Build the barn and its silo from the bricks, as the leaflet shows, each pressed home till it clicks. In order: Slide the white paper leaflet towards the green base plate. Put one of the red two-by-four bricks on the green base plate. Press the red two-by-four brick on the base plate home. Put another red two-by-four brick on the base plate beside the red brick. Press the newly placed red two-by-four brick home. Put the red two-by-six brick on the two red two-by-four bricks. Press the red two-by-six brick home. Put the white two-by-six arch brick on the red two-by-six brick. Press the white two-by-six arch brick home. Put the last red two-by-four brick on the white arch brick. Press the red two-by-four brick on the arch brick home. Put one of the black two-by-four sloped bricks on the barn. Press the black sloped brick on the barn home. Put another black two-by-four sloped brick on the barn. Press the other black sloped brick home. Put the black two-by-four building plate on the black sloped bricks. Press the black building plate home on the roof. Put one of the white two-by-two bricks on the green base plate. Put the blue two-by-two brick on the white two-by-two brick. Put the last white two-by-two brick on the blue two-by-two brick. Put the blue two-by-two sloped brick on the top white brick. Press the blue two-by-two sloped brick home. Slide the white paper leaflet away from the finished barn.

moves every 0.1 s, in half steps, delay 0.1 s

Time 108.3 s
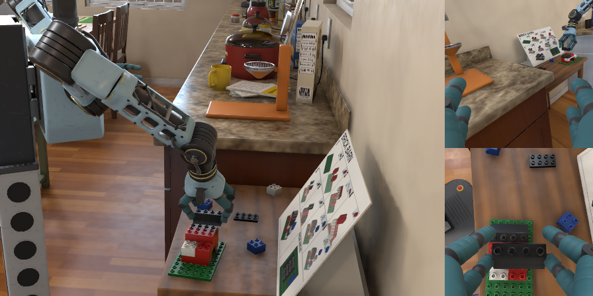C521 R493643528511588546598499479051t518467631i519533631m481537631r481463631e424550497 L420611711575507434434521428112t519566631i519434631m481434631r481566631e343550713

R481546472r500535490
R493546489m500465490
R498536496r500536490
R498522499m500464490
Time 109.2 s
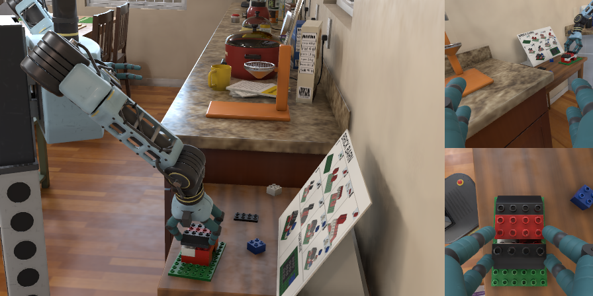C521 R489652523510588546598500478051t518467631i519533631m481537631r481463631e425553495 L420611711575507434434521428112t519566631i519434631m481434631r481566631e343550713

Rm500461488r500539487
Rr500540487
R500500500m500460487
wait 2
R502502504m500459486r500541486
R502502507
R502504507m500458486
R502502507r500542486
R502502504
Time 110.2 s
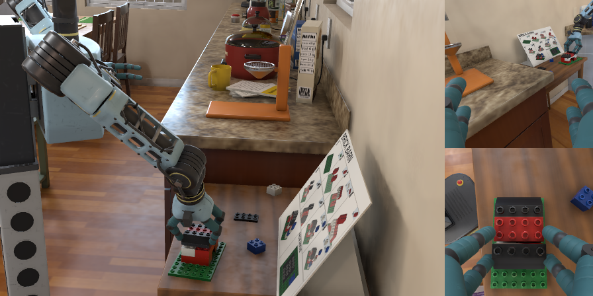C521 R489652524510588546598500478051t518467631i519533631m481536631r481463631e426554495 L420611711575507434434521428112t519566631i519434631m481434631r481566631e343550713

R500502503
R500504500
R500508500
R500508500
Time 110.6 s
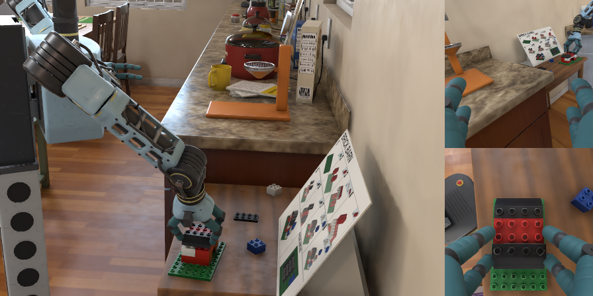C521 R490653524510588546598500478051t518467631i519533631m481536631r481463631e427554495 L420611711575507434434521428112t519566631i519434631m481434631r481566631e343550713

R499508502
R499512502
R500516503
R500520503
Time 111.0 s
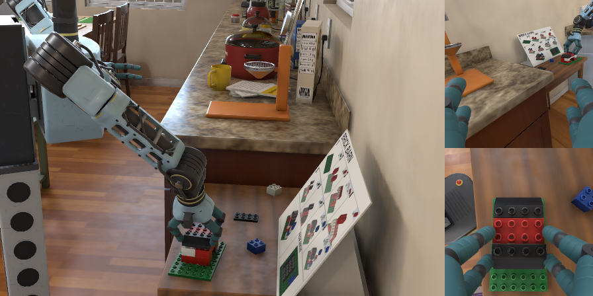C521 R490653524511588546598500478051t518467631i519533631m481536631r481464631e427554495 L420611711575507434434521428112t519566631i519434631m481434631r481566631e343550713

R500524503
hold
R500514503t500493500i500507500m500463489r500537489
R500504500t500485499i500513500m500470493r500530493
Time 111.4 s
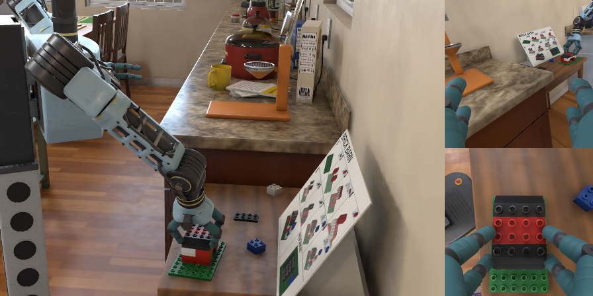C521 R490654524511588545598500478051t518467631i519534631m481537631r481464631e428555495 L420611711575507434434521428112t519566631i519434631m481434631r481566631e343550713

R500498500t500488500m500471494r500528494
R500498500i500508500m500473495r500527495
R500498500m500475495r500525495
Rm500476496r500524496
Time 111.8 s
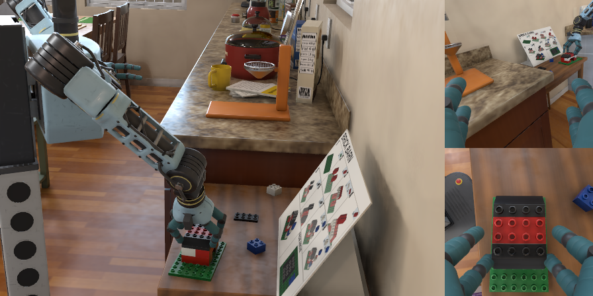C521 R490654524510588546598500478076t518454631i519545631m481537631r481463631e427554495 L420611711575507434434521428112t519566631i519434631m481434631r481566631e343550713

Rm500478497r500522497
Rm500480497r500520497
Rm500481498r500518497
Rm500483498r500517498
Rm500485499r500515498
Rm500487499r500513499
Rm500488499r500511499
Rm500490499r500510499
Rm500492499r500508499
Rm500493499r500506499
Rm500495500r500505499
Rm500497500r500503500
Rm500498500r500502500
Rm500500499r500501500
Rm500501500r500499500
Rm500503500r500497500
Rm500504500r500496500
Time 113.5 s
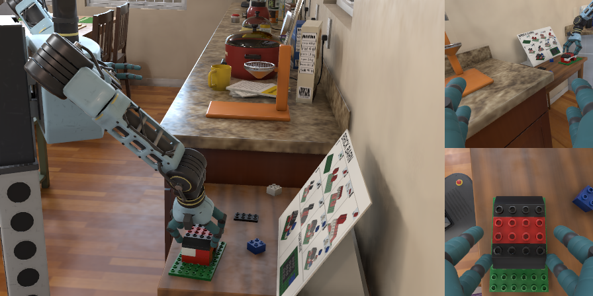C521 R490654524510588546598500478077t518453631i519546631m481540631r481460632e427554495 L420611711575507434434521428112t519566631i519434631m481434631r481566631e343550713

Rm500505500r500495500
Rm500505500r500495500
Rm500504500r500496500
R500494500
R500482500
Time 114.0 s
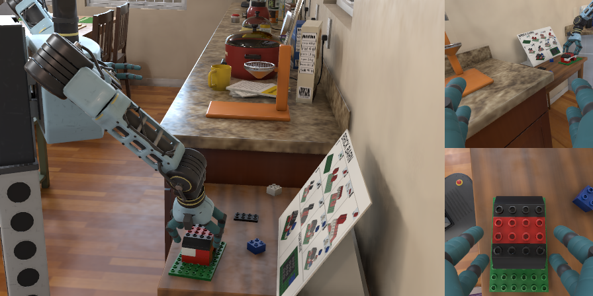C521 R490654524510588546598500478077t518453631i519546631m481545631r481455632e427554495 L420611711575507434434521428112t519566631i519434631m481434631r481566631e343550713

R496470502
R488462506
R475464515
R452476528500502500500
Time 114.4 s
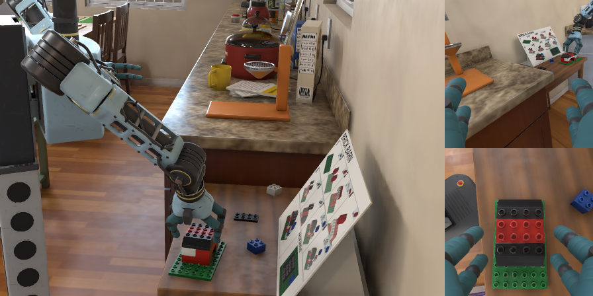C521 R489649525510588546598500478077t518453631i519546631m481546631r481454632e423551496 L420611711575507434434521428112t519566631i519434631m481434631r481566631e343550713

R444492534
R450508529
R466520519
R484528510
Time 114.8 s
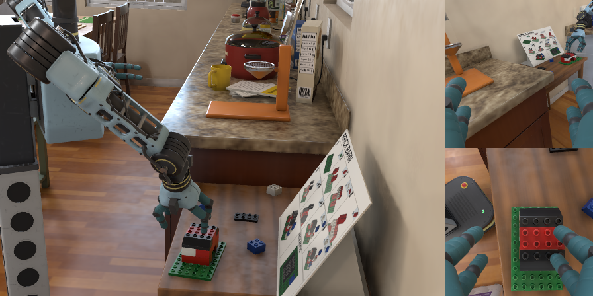C521 R481648530511588545597499477077t518453631i519546631m481546631r481454632e418548499 L420611711575507434434521428112t519566631i519434631m481434631r481566631e343550713

R495532503
R497538500
R500542497
R502542494
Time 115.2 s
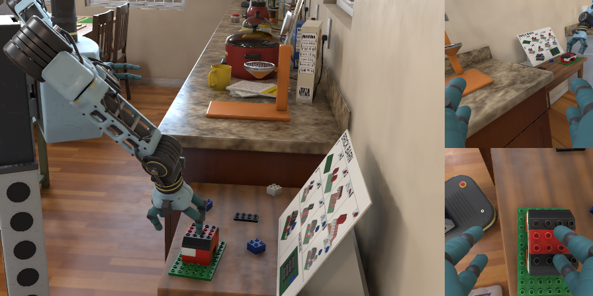C521 R478650531514589544597495477077t518453631i519546631m481550629r481454632e418548499 L419611712575506434434521428112t519566631i519434631m481434631r481566631e343550713

R503540493m500495503
R503538493m500493504
R501536493m500492505
R498534493m500491505
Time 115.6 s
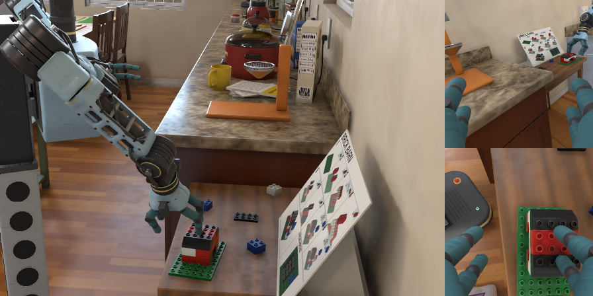C521 R478651531518589543597491479077t518453631i519546631m481552628r481454632e417549499 L419611712575506434434521428112t519566631i519434631m481434631r481566631e343550713

R495534493m500489506
Rm500486506
R501528493m500483506
R505520494m500480506
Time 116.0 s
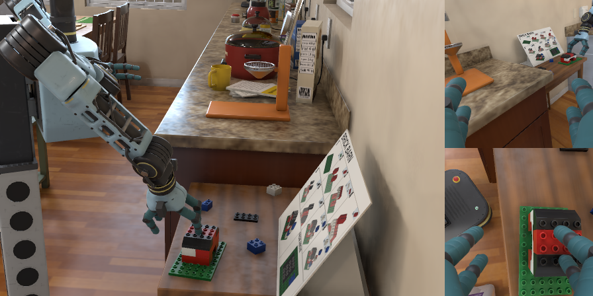C521 R476651531518589542597490479077t518453631i519546631m481556629r481454632e416548499 L419611712575506434434521428112t519566631i519434631m481434631r481566631e343550712

R509504495m500478505
R513482497m500477504
R520468498m500477503e515486504
R531464497506502515500m500479501
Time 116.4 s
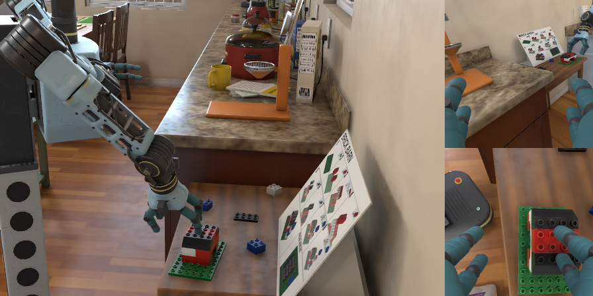C521 R478649530515589544597494478077t518453631i519546631m481547633r481454632e416547500 L420611711575507434434521428112t519566631i519434631m481434631r481566631e343550712

R546468494m500497499
R560480490m500509497
R559490488m500513497
R542498490
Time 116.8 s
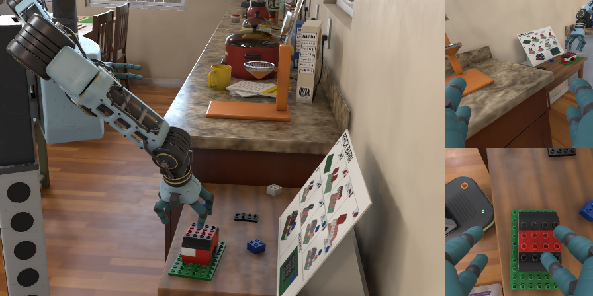C521 R485645529511589545598500478077t518453631i519546631m481539633r481454632e421548498 L420611711575507434434521428112t519566631i519434631m481434631r481566631e343550712

hold
hold
Rm500501500
hold
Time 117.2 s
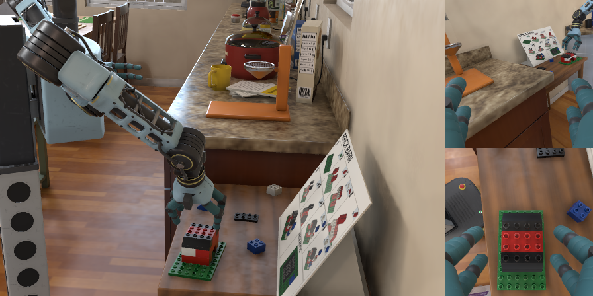C521 R489644528510588546597500478077t518453631i519546631m481546631r481454632e423549498 L420611711575507434434521428112t519566631i519434631m481434631r481566631e343550713

R499500502t500504500i500495500m500495500r500503500
R506500512497500500500r500504500
R516502528493500502500t500504500i500495500m500495500
R531504556485500503500t500504500i500497500m500497500r500504500
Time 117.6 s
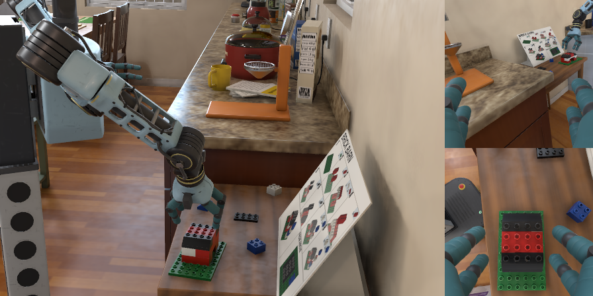C521 R490644529511589545597500478070t518457631i519543631m481542631r481457632e425548498 L420611711575507434434521428112t519566631i519434631m481434631r481566631e343550713

R548504583479500504500t500505500i500492500m500492500r500507500
R561506606475498505500t500502500i500499500m500499500r500502500
R566506618472498506500e637484534
R567512624472498506500i500502500e646498542
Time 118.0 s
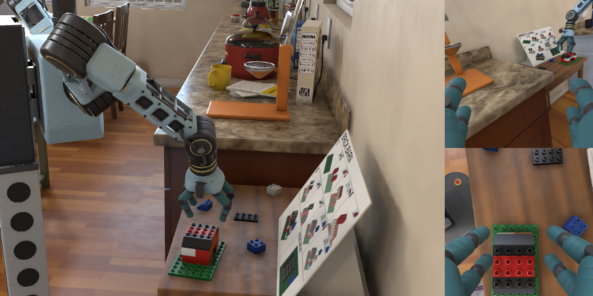C521 R497645542507594533598500478061t518461631i519538631m481538631r481461632e442545501 L420611711575507434434521428112t519566631i519434631m481434631r481566631e343550713

R568518625472500503500e650516550
R567526624472500503500e650530563
R569530621473500501500e647528589
R566534618475500503500e637516619
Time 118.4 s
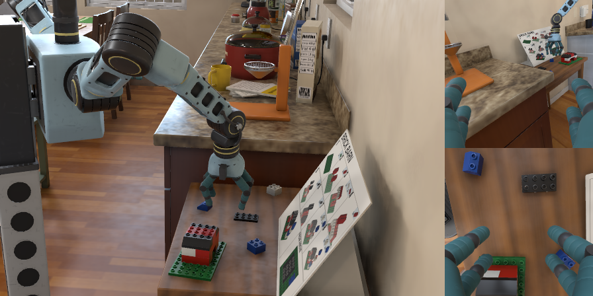C521 R509649561503599516598500479063t518460631i519540631m481540631r481460632e467548511 L420611711575507434434521428112t519566631i519434631m481434631r481566631e343550713

R562534614477500502500e620516631
R547530598482500503500e591524610
R532522575487498503500e561526580
R517514542
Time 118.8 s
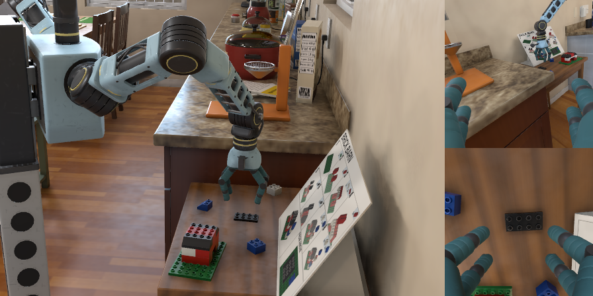C521 R519654578500600502598500479063t518460631i519540631m481540631r481460632e484551531 L421611711575507434434521428112t519566631i519434631m481434631r481566631e343550712

R508506519
hold
hold
hold
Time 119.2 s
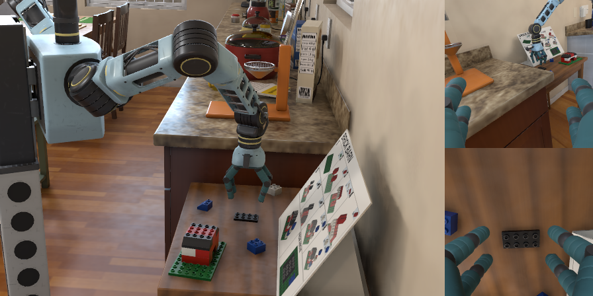C521 R520655582500600500598500480063t518460631i519540631m481540631r481460632e486552533 L420611711575507434434521428112t519566631i519434631m481434631r481566631e343550712

R501512498501498498500
R501526496500494497500
R502544494
R501554496500494500500
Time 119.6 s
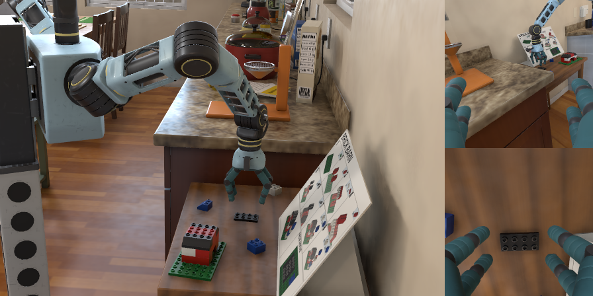C521 R520659582501600500598499482063t518460631i519540631m481540631r481460632e487554534 L420611711575507434434521428112t519566631i519434631m481434631r481566631e343550712

R500550497
R500536497t500506500i500494500m500494500r500505500
R498520499t500512500i500488500m500488500r500511500
R498510499t500512500i500488500m500488500r500512500
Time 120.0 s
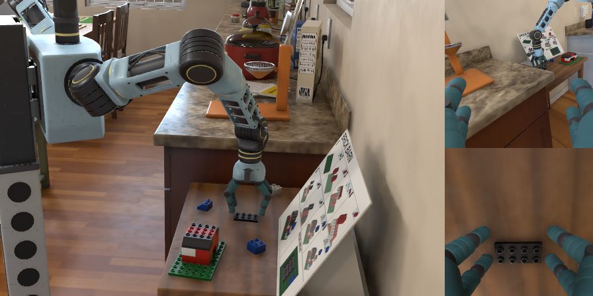C521 R521666582500600500599500484054t518466631i519535631m481536631r481464632e490557536 L421611711575507434434521428112t519566631i519434631m481434631r481566631e343550712

R498504499t500512500i500488500m500488500r500512500
Rt500506500i500493500m500490500
Rt500506500i500495500m500495500r500506500
Ri500495500m500494500r500507499
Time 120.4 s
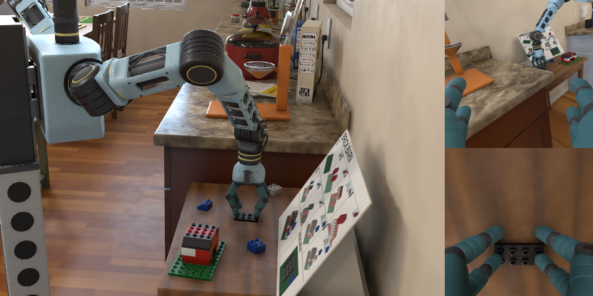C521 R521666582500600500599500484032t518477631i519525631m481526632r481473632e490557537 L420611711575507434434521428112t519566631i519434631m481434631r481566631e343550712

Rt500503499i500496499m500495499r500506498
Rt500507497i500489497m500487496r500513496
Rt500511496i500484494m500480493r500520493
Rt500508497i500487495m500481494r500519494
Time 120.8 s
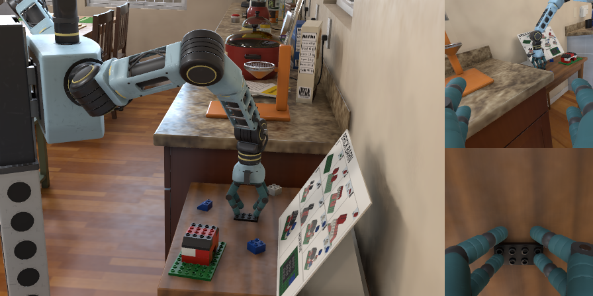C521 R521666582500600500599500484014t519484629i519515629m481525631r481475631e490557537 L420611711575507434434521428112t519566631i519434631m481434631r481566631e343550713

R498498499t500503499i500494498m500483495r500517495
R498494499t500491503i500511504m500495500r500505500
R498482499r500506500
R498472499m500494500r500507500
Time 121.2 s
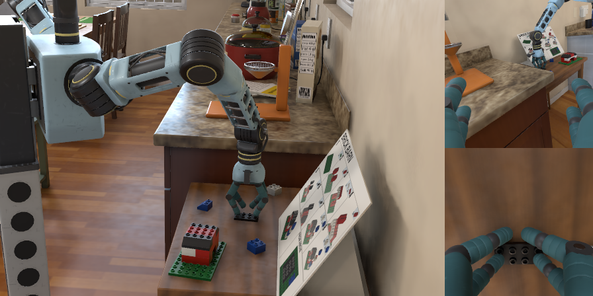C521 R521665582500600500599500484019t518481630i519516629m481525632r481475632e490557536 L421611711575507434434521428112t519566631i519434631m481434631r481566631e343550712

R498466499m500493499r500508499
R498466499m500492499
R500474497m500491498r500509498
Rm500490497
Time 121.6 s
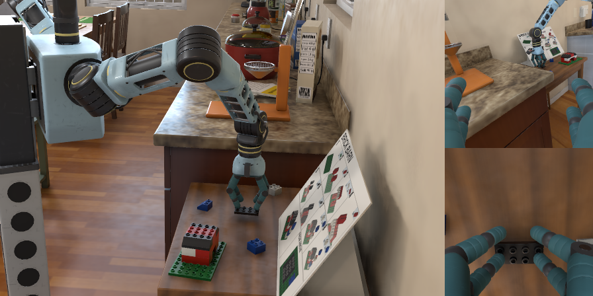C521 R521660582501600500599500484026t518479631i519520631m481525632r481475632e488554534 L420611711575507434434521428112t519566631i519434631m481434631r481566631e343550712

Rm500489497r500510497
Rm500488496r500511497
hold
Rm500487496r500513496
R494496492m500486496
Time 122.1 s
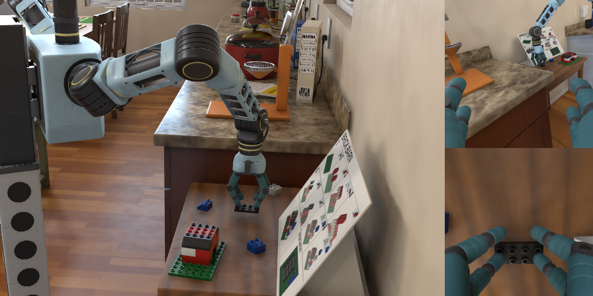C521 R521659582500600500599500484026t518479631i519521631m481525632r481475632e488554534 L420611711575507434434521428112t519566631i519434631m481434631r481566631e343550712

R488490480r500514496
R474478456500502500500m500485495r500515495
R458464428m500484495r500516495
R443456405500504500500m500483495r500517495e426476404
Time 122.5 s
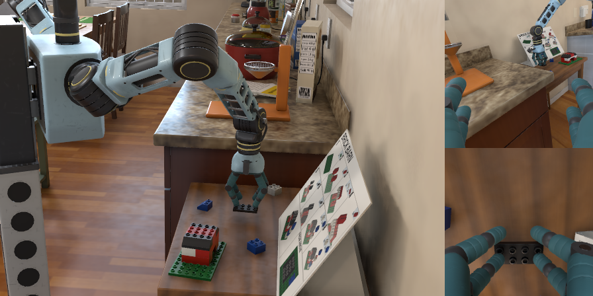C521 R518657578501600500599500483026t518479631i519521631m481525632r481475632e483552527 L421611711575507434434521428112t519566631i519434631m481434631r481566631e343550713

R433450392500506500500e405480395
R430454386m500482494r500518494e392478402
R427460387499506502500m500481494r500519494e385470422
R426468385m500480493e384454449
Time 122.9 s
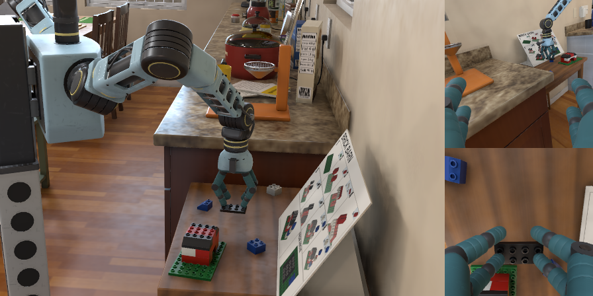C521 R508649560502600501598499481026t518479631i519521631m481525632r481475632e466548510 L420611711575507434434521428112t519566631i519434631m481434631r481566631e343550713

R425474383497506503500r500520493
R430482389496506502500m500479493r500521492
R439492401m500478493r500522492
R452504425497504503500
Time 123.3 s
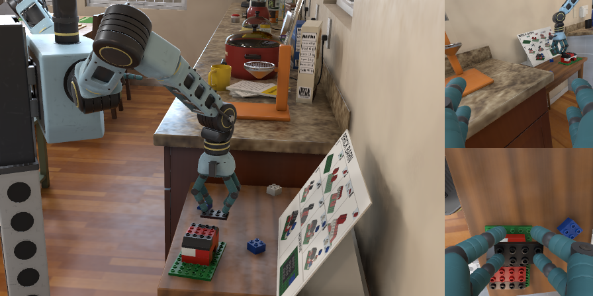C521 R497645542502600501598499478026t518479631i519521631m481525632r481475632e448540507 L420611711575507434434521428112t519566631i519434631m481434631r481566631e343550713

R471512450m500477492r500523492
R486512473499502502500m500476491r500524491
R496508489m500475491r500525491
hold
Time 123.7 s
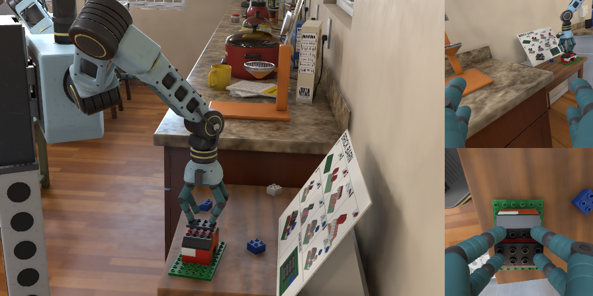C521 R492647534501600501597499477026t518479631i519521631m481525632r481475632e444538506 L420611711575507434434521428112t519566631i519434631m481434631r481566631e343550713

Rm500474490r500526490
R498500499m500473490r500527490
Rr500527489
Rm500472489r500528489
Rm500471489r500529488
R498500499
R498502499m500470488r500530488
R497504497m500469487r500531487
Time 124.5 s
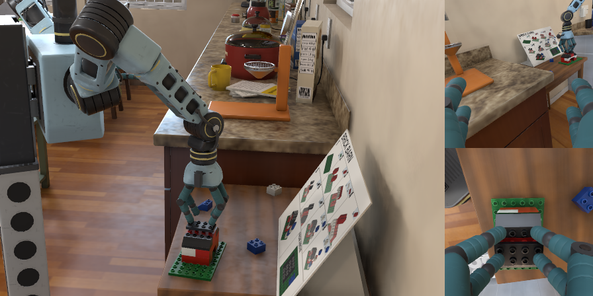C521 R492647534501600500597499477026t518479631i519521631m481525632r481475632e445538507 L420611711575507434434521428112t519566631i519434631m481434631r481566631e343550713

R498506499
R498508499m500468486r500532486
R498510499m500467486r500533486
R498510499
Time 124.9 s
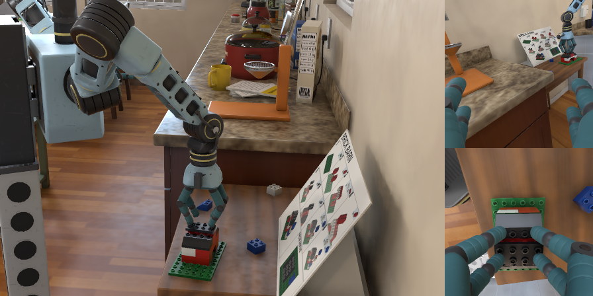C521 R492649534501600500597499477026t518479631i519521631m481525632r481475632e445539506 L420611711575507434434521428112t519566631i519434631m481434631r481566631e343550713

Rm500466485r500534485
R500510500m500465485
R500516500m500465484r500535484
R500522500m500464484r500536484
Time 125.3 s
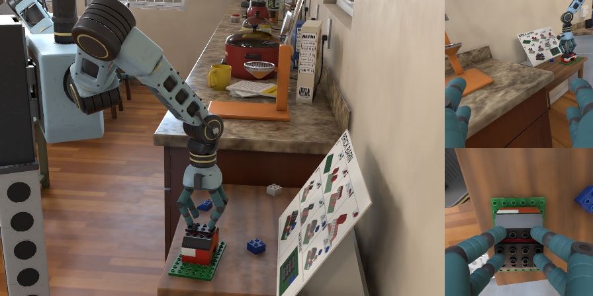C521 R492649534501600500597499477026t518479631i519521631m481525632r481475632e446539506 L420611711575507434434521428112t519566631i519434631m481434631r481566631e343550713

R500526500m500463483r500536483
Rt500487501i500514501m500475489r500524489
R501522498t500481500i500519500m500482492r500516492
R501516498m500484493r500513494
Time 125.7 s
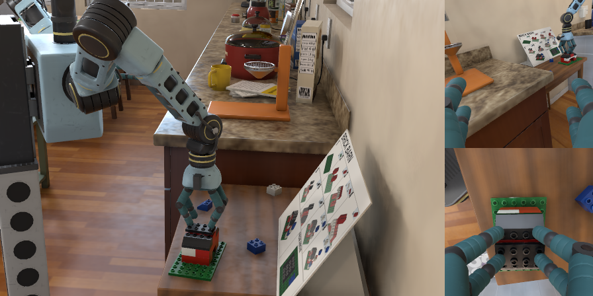C521 R491650534501600498597499477045t518468632i519530632m481527630r481476630e447539506 L420611711575507434434521428112t519566631i519434631m481434631r481566631e343550713

R501504498m500486495r500511496
R501498498i500505500m500488497r500508498
Rm500491498r500506499
Rm500494498r500503499
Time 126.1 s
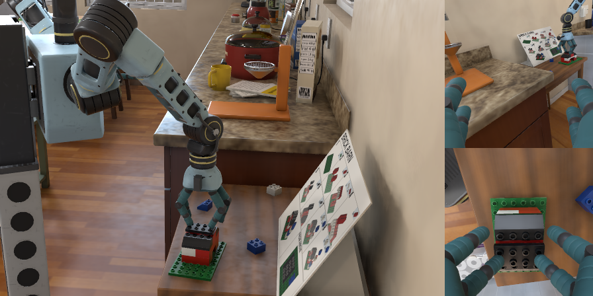C521 R492650534501600500597499477063t518460631i519540631m481526629r481474629e446539506 L420611711575507434434521428112t519566631i519434631m481434631r481566631e343550713

Rm500497499r500501500
Rm500499500r500498501
Rm500503501r500496501
Rm500506502r500493502
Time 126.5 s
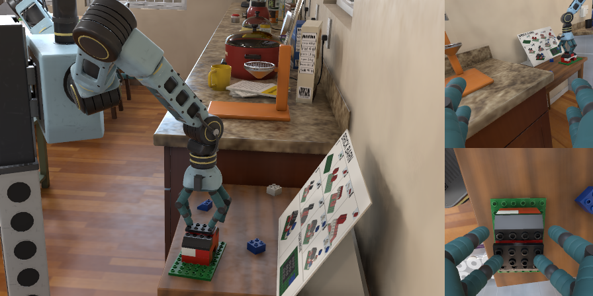C521 R492649534501600500597499477064t518460631i519540631m481526629r481473629e446539506 L420611711575507434434521428112t519566631i519434631m481434631r481566631e343550713

Rm500510502r500491502
Rm500512502r500490502
Rm500510501r500491501
Rr500494500
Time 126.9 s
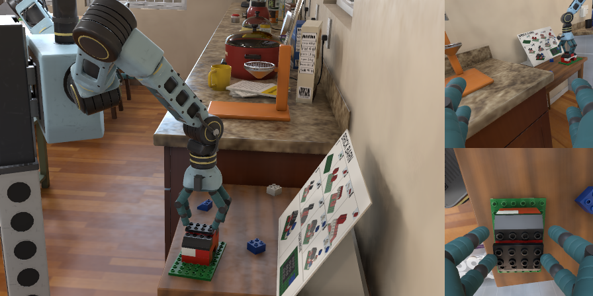C521 R492650534501600500597499477064t518460631i519540631m481537632r481463632e446539506 L420611711575507434434521428112t519566631i519434631m481434631r481566631e343550713

hold
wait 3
R499498502499500502500
hold
Rt500506501i500494500m500495500r500505500
